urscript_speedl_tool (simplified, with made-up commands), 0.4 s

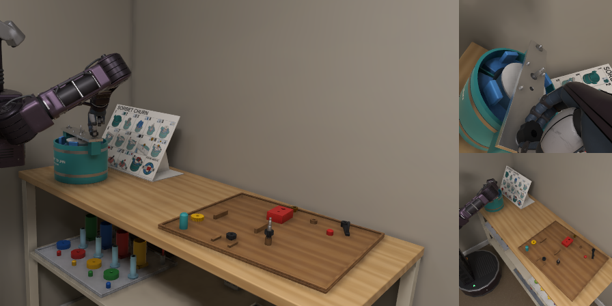R -500 337 1662, 1 100 0, -43 0 90, 21, tips 12 21 104, 20 53 105, 5 55 105, -9 36 47, -18 35 42. Base. Camera 547, 2 22 97, 100 -7 0

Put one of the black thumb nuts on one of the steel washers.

speedl(in_tool([0.000, 0.004, 0.001, 0.02, 0.01, 1.53]), a=5)
rq_move(236)
set_thumb([0.000, 0.000, 0.000])
set_index([0.000, 0.000, 0.000])
set_middle([0.000, 0.000, 0.000])
set_ring([0.000, 0.000, 0.000])
set_little([0.000, 0.000, 0.000])
set_base([0.000, 0.000, 0.000])
